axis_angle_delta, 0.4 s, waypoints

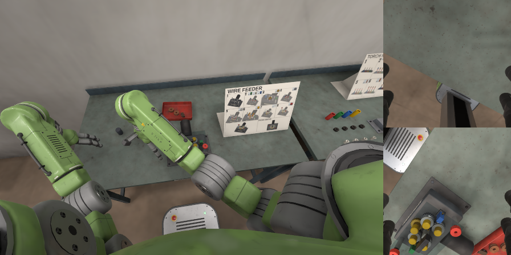R 410 121 237, 0 0 -100, 77 64 0, 126, tips 19 -74 147, 18 74 147, -18 74 147, -18 -74 147. L 419 424 225, 0 0 -100, 49 -87 0, 126, tips 18 74 147, 18 -74 147, -18 -74 147, -18 74 147. Base. Head -8 58. Camera 101 -7 830, 52 -8 -85, -14 -99 0

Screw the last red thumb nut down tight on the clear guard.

right position: 0.0 0.0 0.2; thumb: 0.0 0.0 0.0; index: 0.0 0.0 0.0; middle: 0.0 0.0 0.0; ring: 0.0 0.0 0.0
left position: 0.0 0.0 0.3; rotation: 0.61 -0.79 0.02 0.1
base: 0.0 0.0 0.0
head: -0.1 -0.2
